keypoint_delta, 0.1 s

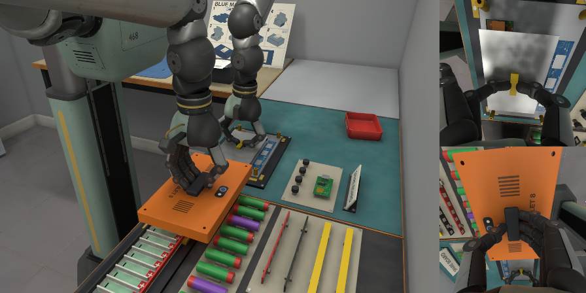R -43 373 520, 1 100 0, -91 1 41, 18, tips 0 -18 145, 23 18 146, 0 18 146, -23 18 146. L 50 441 766, -5 100 2, 91 5 -41, 6, tips 0 14 128, 23 -101 131, 0 -10 130, -23 -99 132. Base. Camera 467, -1 50 86, 100 1 0

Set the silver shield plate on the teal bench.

R500500500487500505513499494t500520492i500488496m500488496r500489496 L500499500494499502506500497t500478483i500508506m500533468r500506505 B500500500
